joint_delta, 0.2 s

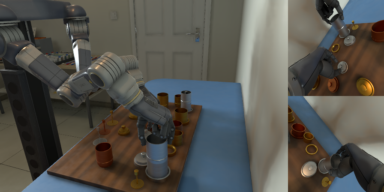R joints -4 57 37 64 -4 -86 -47, 657 -279 128, 1 0 -100, 94 34 1, 36, tips 15 10 125, 15 80 125, 7 44 68, -10 41 60, -21 41 55. L joints -48 44 27 70 -14 -73 -9, 556 -107 72, 0 0 -100, -86 51 0, 13, tips 15 -27 125, 15 -67 125, 6 -43 75, -10 -40 66, -21 -39 60. Torso joints 570. Base. Camera 815 -764 458, -34 87 -36, 94 35 -5

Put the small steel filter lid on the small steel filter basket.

R500500500500500500500485t500504500i500496499m500500501r500500500l501500500 L500497500496501506500497t500497499i500504500m500500500r500500500l500500500
